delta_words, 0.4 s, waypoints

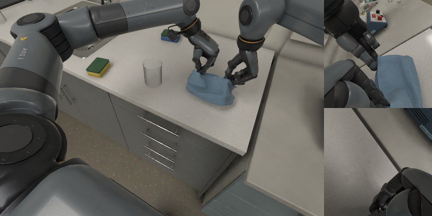R 224 390 436, -48 87 12, 85 50 -19, 0, tips 18 46 120, 24 55 124, 6 54 123, -14 43 57. L 143 391 483, 0 100 1, -96 0 26, 0, tips 16 -40 124, 24 -52 125, 6 -45 123, -14 -43 56. Camera 491, 0 79 62, 100 0 0

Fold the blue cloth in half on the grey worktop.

R left 18 up 40 near 31 tipaway 0t502517492i499489496m500490495r500500500 L left 20 up 41 near 34 ccw 1 open 1t505470486i499517493m500510494r500500500
